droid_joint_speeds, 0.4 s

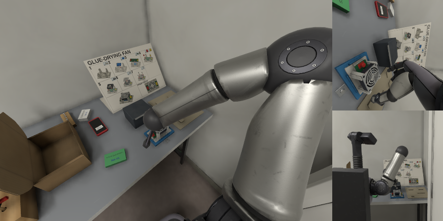R joints 158 26 21 132 -112 -48 70, 464 -178 96, 12 -51 -85, 97 25 -2, 48, tips 12 -2 104, 13 81 105, 5 37 62, -9 34 55. Torso joints 645. Base. Head -27 44. Camera 123 -39 521, 64 -33 -70, -46 -89 0

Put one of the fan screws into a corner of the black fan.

[0.04, 0.00, 0.01, -0.01, 0.07, 0.01, -0.06, 0.40, 0.000, 0.000, 0.000, 0.000, 0.000, 0.000, 0.000, 0.000, 0.000, 0.000, 0.000, 0.000, 0.089, 0.000, 0.000, 0.000, 0.00, 0.00]
